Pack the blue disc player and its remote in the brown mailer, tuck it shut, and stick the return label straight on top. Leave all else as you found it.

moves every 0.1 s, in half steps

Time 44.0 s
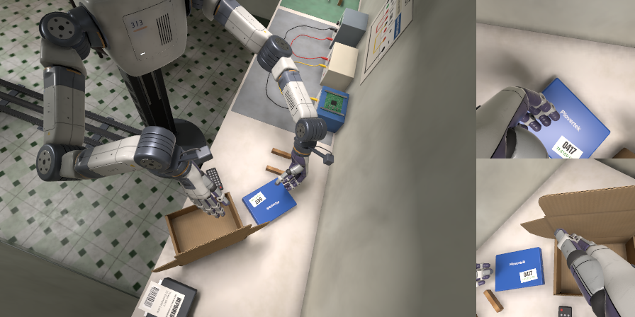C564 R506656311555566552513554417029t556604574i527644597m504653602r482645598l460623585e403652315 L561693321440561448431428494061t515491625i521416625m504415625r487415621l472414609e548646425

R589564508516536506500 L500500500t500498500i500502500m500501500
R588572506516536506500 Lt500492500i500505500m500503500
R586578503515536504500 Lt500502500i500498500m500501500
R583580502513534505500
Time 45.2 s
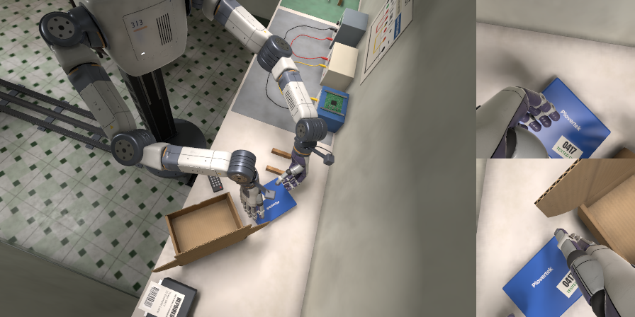C564 R548693312573561531466572440029t556604574i527644597m504653602r482645598l460623585e442660333 L561693321440561448431428494058t515489625i521416625m504417625r487416622l472414609e548646425

R502502499
hold
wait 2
Lt516494501i501490499m500495501
Lt543470493i502472494m500482502r500490500l499497499
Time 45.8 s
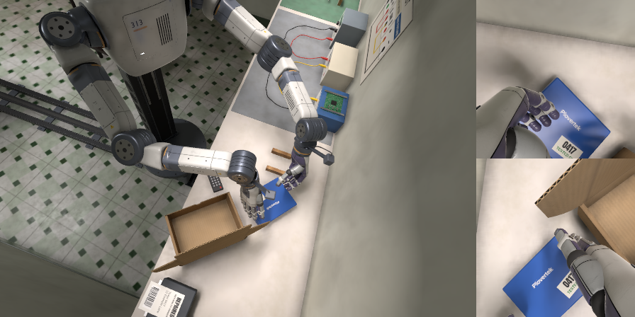C564 R548693312573561531466572440029t556604574i527644597m504653602r482645598l460623585e442659333 L561693321440561448431428495059t525486625i521410625m504413626r487415622l472414609e548646425

Lt553446477i504455484m500456495r498468496l496488496
Lt535431460i505455476m500443481r496450484l491474487
Lt498434456i503474483r496459481l490473484
Lt486459471i502490491r498479486l492478482
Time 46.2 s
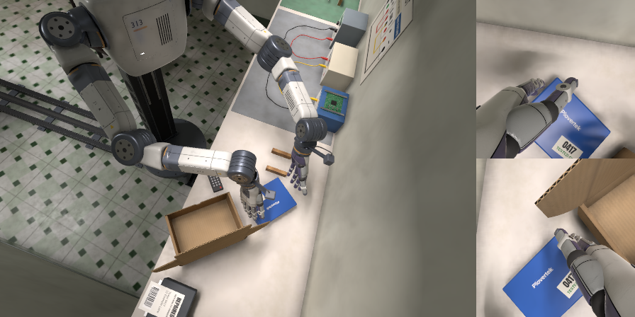C564 R548693312573561531466572440029t556604574i527644597m504653602r482645598l460623585e442659333 L561693321440561448431428494041t573416587i526362603m504357612r484367609l464389597e547646425

Lt485481487i501495494m501491491r499490491
Lt492494496i501495495m501493493r499493494
R500502500 L500502500t495498500r499495495l499497496
R506518501498502501500 L495518496500498497500m500498498
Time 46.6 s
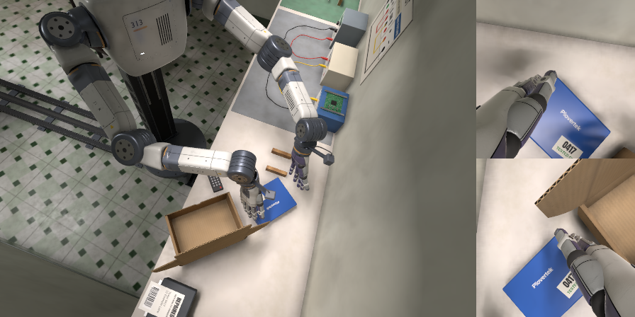C564 R548693312573561531466572440029t556604574i527644597m504653602r482645598l460623585e442659333 L561693321441561448431428494030t556396574i527356597m505347602r482356598l460380589e547646425

R511536505496504505500 L491536494503496493500i500499498
R513552508496504508500 L486552490504496492500
R513558508496504508500 L486556488504498492500t500500499
R513558508496502505500 L485556489504498495500i500499498
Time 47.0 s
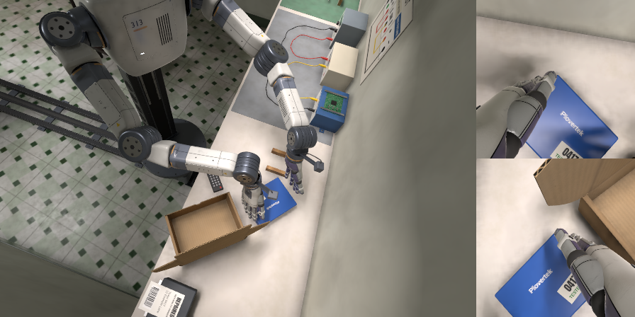C564 R550703313571565528461569439029t556604574i527644597m504653602r482645598l460623585e446661337 L559703319445565448428432491029t555396575i527358599m505347602r482355598l460380589e545649423

R513548508 L486550490e485512486
R517530510 L483532490
R522514514 L479516488t500499500
R523504515e523482511 L477502485
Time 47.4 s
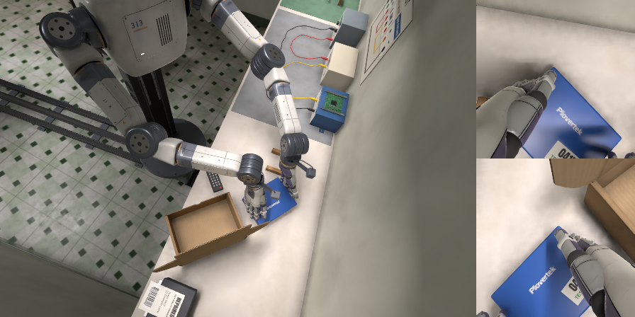C564 R553709315570566527460568438030t556604574i527644597m504655600r482646596l460623585e449661340 L556709317446566448427432490029t556396574i527359600m504345600r482354596l460380589e542651420

R522500514m501500500e520480508 L478500486
R518500512m501497503e515484504 L482500488m500502503
Rm501495506e508494501 Lt501501500m500503504r501503504
Rm501495507
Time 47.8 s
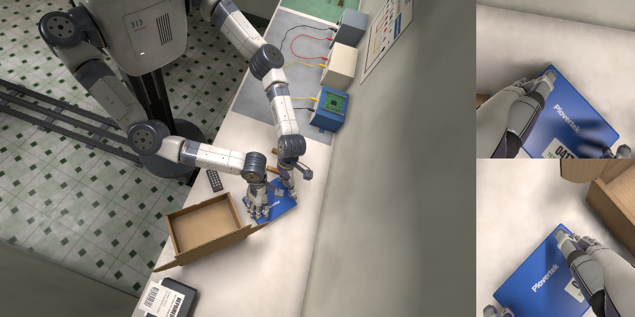C564 R555709315569567526459567438032t556604574i527644597m503658596r482649592l460623585e452658341 L555709316447567448426433489030t555396574i527359600m504342596r482351592l460380589e541651419

Rm502495506 Lt500501500m500505506r501505506
Rm502493509r501495507 Lm500506507r501505507
R509486509m502491510r501494508 L489486495m500506508r501506507
R507464510502498496500m502493509r501491510 L488464497t499499500m501506508r501507508
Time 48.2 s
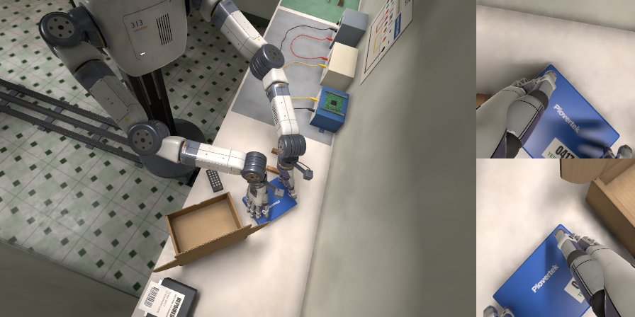C564 R555708315569567526459566438031t556604574i527644597m504657598r482649593l460623585e452658341 L555708316447567449426433489031t555397574i527359600m503342596r481351592l460380589e541651419

R508438511m502492509r501491511 L488440497t500499500m501508509r502509510
R506418515m502491510r501491510 L485420496m502510512r502507509
R504408517m502491510 L482410498m502510512r502507509
R503408518m502490510 L477408499m502510511r503508510
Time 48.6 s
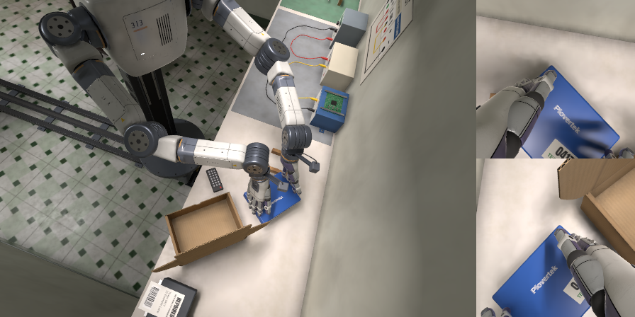C564 R554697316569568526458566438030t556604574i527644597m504656599r482647595l460623585e451655338 L555697317447567448426433489030t556396574i527359600m504343598r481352593l460380589e545646421

R487418527502494496500m502490511r502491510 L461418508498498504500m502509511r503509511
R461440542504486495500m502490511r502490510 L433440523496492505500m502509510r503509510e528486536
R444462545504480495500m502490511 L415464526495488503500m501512512
R442480529504478495500m502489511r502489511 L414480510495486503500m501512512
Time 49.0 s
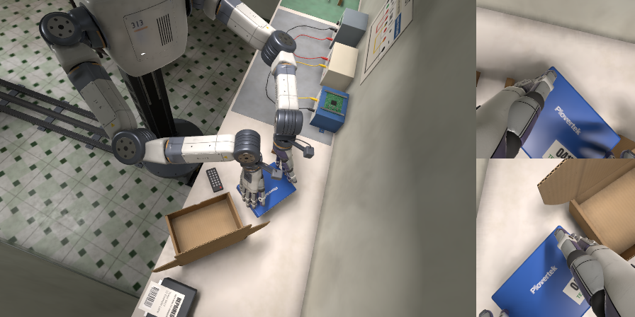C564 R544685321567568531462566435030t556604574i527644597m504655600r482646595l460623585e444656332 L546685322452568444427434483029t555396574i527359600m504345600r482353595l460380588e550642427

R458488510503480493500m502489511 L429490490496486505500r502510510
R478496501504484495500m502488512 L449496480497490507500m501511511r502511511l500498497
R497496502504488495500 L468496479496496505500m501512512
Lr503511511
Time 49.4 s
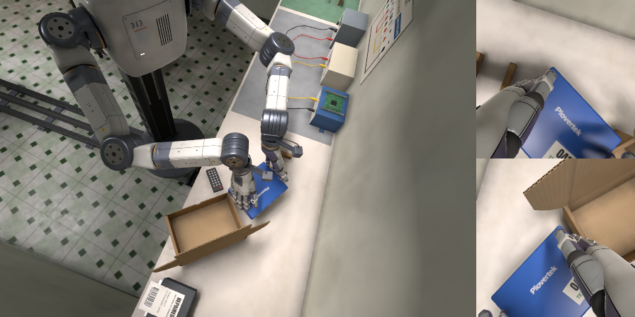C564 R538685319564568536467566432030t556604574i527644597m504655600r482646596l460623585e437658329 L540685320456568441428434477028t555396574i527359600m504346601r482354596l461380589e549643425

Rr502489511 Lr503511511
Rm503488513
Rm503487513r501489512 Lm502512512r503512512
hold
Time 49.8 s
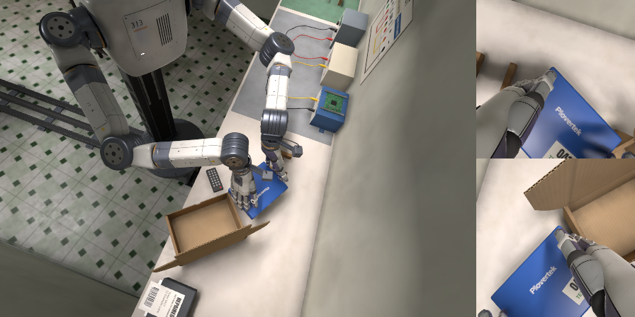C564 R538684319564569536468565432030t556604574i527644597m504655601r483646596l460623585e437658328 L540685320456568441428434477028t555396574i527359600m504346601r482354596l461380589e549643425

Rr501488512 B500500499
Lm501513513 B500500491
R512494516m502487512 B500500475
Lr503513513 B500500457
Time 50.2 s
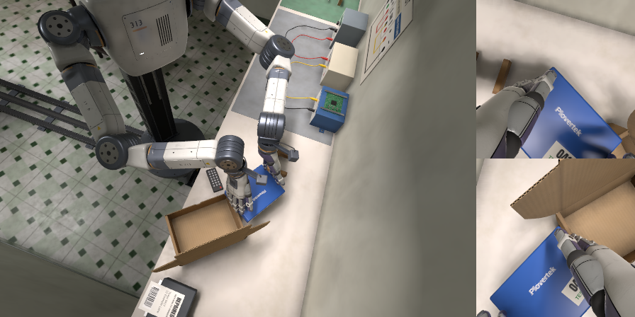C564 R533684314565569532464565433029t556604574i527644597m504653602r482645598l460623585e433658328 L535685316454568443427434480028t555396574i527359600m504346601r482354596l461380589e548643421

B500500443
B500500435
B500500433
Rm502488512 B500499438
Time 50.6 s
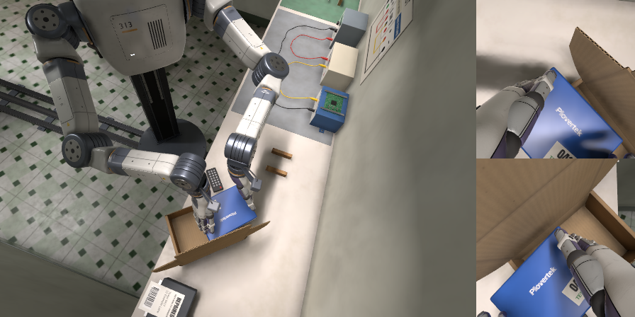C564 R506685296570569520452565441029t556604574i527644597m504653602r482645597l460623585e412658329 L508685297444569453425435494028t555396574i527359600m504346602r482355597l461380589e542643400

B500499449
B499500465
B500500483
R522494516r502488512
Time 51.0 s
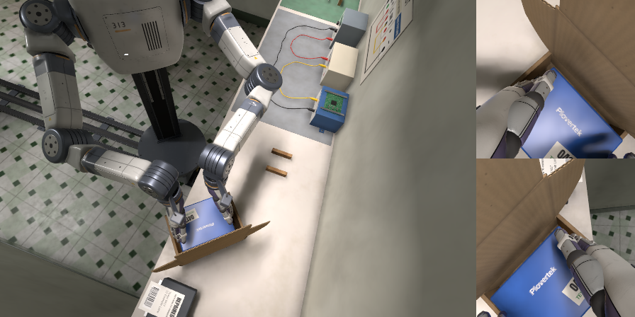C564 R491684289572569513448565445030t556604574i527644597m504654601r482645597l460623585e399658331 L494685290440569458424435500028t555396574i527359600m504347602r482355597l461380589e536643387

hold
hold
hold
hold
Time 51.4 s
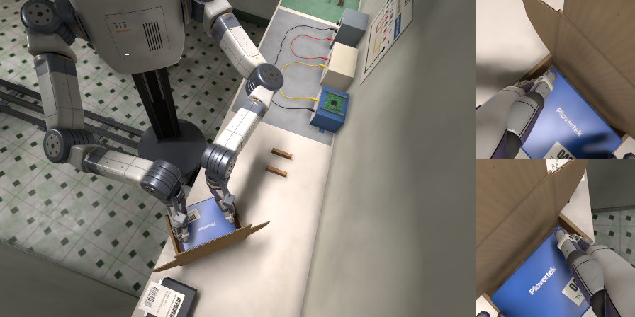C564 R492685289571569514448565445029t556604574i527644597m504654602r482645597l460623585e399658331 L495685290441569458424435500028t555396574i527359600m504347602r482355597l461380589e536643387

R498498501500500500500m502487513 L498498501500500500500
hold
L497498500r503511510
Rm502489509r501493506 Lm501509508r503510508
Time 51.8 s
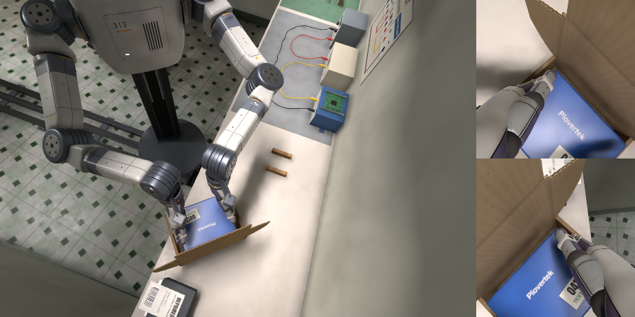C564 R491685288570570513446564445027t556604574i527644597m505649607r483641602l460623585e399658330 L496685291442570458423436499026t555396574i527359600m505351607r483360602l461380589e536643387

Rm502490508 Lr503509507
R513500508501498494500m502491508r501495505 L484498494496502505500m501508507r503508507
R526510506503494490500m501493506r501494505 L478508484494504509500m501507506r503505505
R535524504503494488500m501494506r501494505 L475522479493504510500m501506506r502504504
